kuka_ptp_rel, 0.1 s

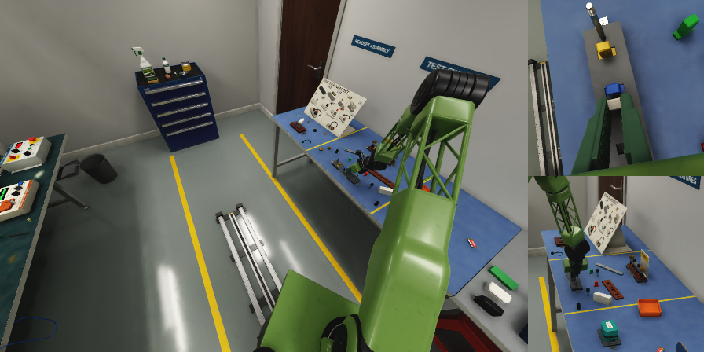R joints 0 61 100 -89 -26 -142, 954 103 26, 31 43 -85, 82 -58 0, 14. Torso joints 816. Base. Camera 9 230 892, 58 29 -76, 45 -89 0

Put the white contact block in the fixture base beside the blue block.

PTP_REL {A1 -0.01, A2 0.15, A3 -0.03, A4 0.27, A5 0.00, A6 -0.29}
GRIP(0.0)
